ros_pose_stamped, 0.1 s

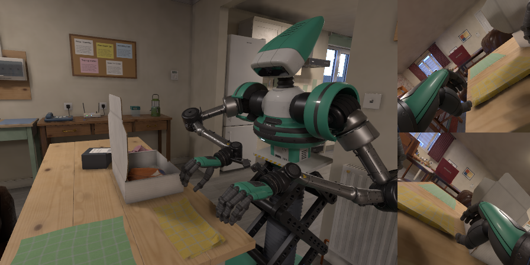R 472 -3 863, 59 -1 -81, 81 0 59, 34, tips 15 22 124, 21 71 126, 4 71 125, -12 72 121, -27 73 109. L 471 212 865, 59 -1 -81, -81 0 -59, 34, tips 15 -22 124, 21 -71 125, 4 -71 125, -12 -71 121, -28 -74 109. Base. Camera 796 638 1205, -47 -86 -21, -88 47 3
right_pose: {position: {x: 0.4724, y: -0.0027, z: 0.8628}, orientation: {x: 0.675, y: 0.670, z: 0.215, w: 0.221}}
right_gripper: {position: 0.0340}
right_thumb: {thumb_x: 0.0153, thumb_y: 0.0222, thumb_z: 0.1241}
right_index: {index_x: 0.0208, index_y: 0.0709, index_z: 0.1255}
right_middle: {middle_x: 0.0039, middle_y: 0.0714, middle_z: 0.1255}
right_ring: {ring_x: -0.0123, ring_y: 0.0716, ring_z: 0.1213}
right_little: {little_x: -0.0275, little_y: 0.0732, little_z: 0.1090}
left_pose: {position: {x: 0.4712, y: 0.2124, z: 0.8649}, orientation: {x: -0.671, y: 0.674, z: -0.222, w: 0.214}}
left_gripper: {position: 0.0343}
left_thumb: {thumb_x: 0.0147, thumb_y: -0.0221, thumb_z: 0.1241}
left_index: {index_x: 0.0208, index_y: -0.0713, index_z: 0.1250}
left_middle: {middle_x: 0.0038, middle_y: -0.0714, middle_z: 0.1249}
left_ring: {ring_x: -0.0122, ring_y: -0.0715, ring_z: 0.1212}
left_little: {little_x: -0.0279, little_y: -0.0736, little_z: 0.1090}
base: {forward: 0.0000, left: 0.0000, turn_left: 0.000}

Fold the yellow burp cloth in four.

right_pose: {position: {x: 0.4730, y: -0.0025, z: 0.8636}, orientation: {x: 0.670, y: 0.677, z: 0.212, w: 0.218}}
right_gripper: {position: 0.0342}
right_thumb: {thumb_x: 0.0153, thumb_y: 0.0221, thumb_z: 0.1241}
right_index: {index_x: 0.0208, index_y: 0.0714, index_z: 0.1250}
right_middle: {middle_x: 0.0041, middle_y: 0.0718, middle_z: 0.1257}
right_ring: {ring_x: -0.0123, ring_y: 0.0717, ring_z: 0.1213}
right_little: {little_x: -0.0280, little_y: 0.0726, little_z: 0.1092}
left_pose: {position: {x: 0.4731, y: 0.2130, z: 0.8656}, orientation: {x: -0.666, y: 0.681, z: -0.219, w: 0.211}}
left_gripper: {position: 0.0341}
left_thumb: {thumb_x: 0.0150, thumb_y: -0.0218, thumb_z: 0.1241}
left_index: {index_x: 0.0208, index_y: -0.0711, index_z: 0.1250}
left_middle: {middle_x: 0.0044, middle_y: -0.0723, middle_z: 0.1255}
left_ring: {ring_x: -0.0122, ring_y: -0.0716, ring_z: 0.1213}
base: {forward: 0.0000, left: 0.0002, turn_left: 0.000}
